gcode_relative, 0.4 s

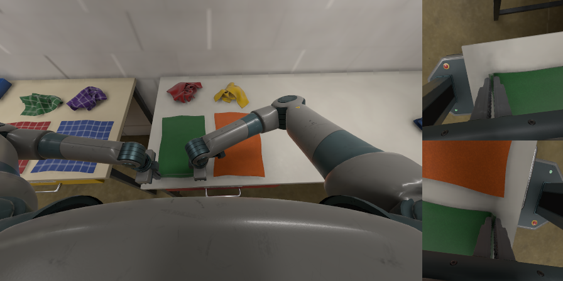R 311 45 839, -2 0 -100, -100 -4 2, 6. L 299 258 839, -2 0 -100, 100 5 -2, 6. Base. Head 0 62. Camera 119 2 1546, 47 0 -88, 0 -100 0

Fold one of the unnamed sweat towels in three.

T1 G91 G1 X20.4 Y0.4 Z28.7 A-0.1 B6.8 C0.0 S7.5
T2 G91 G1 X20.4 Y0.3 Z29.2 A-0.1 B6.5 C-0.1 S7.2
